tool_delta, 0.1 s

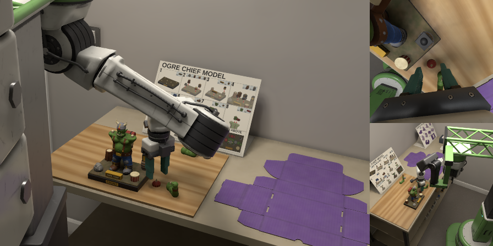R -40 752 1194, 0 100 0, 79 0 61, 46. Base. Camera 1651, 3 43 90, 100 -7 0

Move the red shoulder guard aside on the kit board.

R500500502500500500500 B500500500
